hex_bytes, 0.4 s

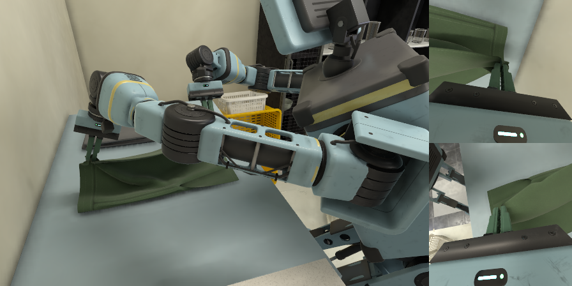R -17 409 827, 16 78 -60, -96 -1 -27, 4. L -347 438 661, -35 92 -15, -89 -38 -23, 4. Base. Camera 573, 0 52 86, 100 0 0

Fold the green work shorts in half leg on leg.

6547EC82D7F88D67FCF357DE7ED83E814842817FFF800800800
